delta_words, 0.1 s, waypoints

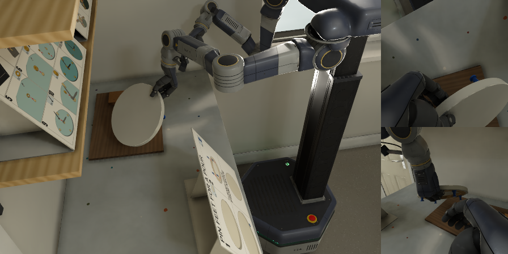R -27 845 1282, 15 72 -68, -91 -16 -37, 63, tips 15 8 124, 21 85 125, 4 85 125, -12 86 121, -28 88 109. L -180 874 1095, -74 61 -29, -53 -79 -32, 12, tips 16 -32 124, 21 -59 126, 5 -58 125, -13 -56 121, -27 -54 109. Base. Camera 1088, -4 69 72, 100 5 0

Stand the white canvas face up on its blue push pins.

R up 1 near 1 tipaway 0 open 1t500500500i500500500m500500500l500500499 L left 13 down 14 away 9 tipnear 3 cw 8 tipleft 5 close 11t503459479i499526488m500509496r501504498l500500500 B500500499
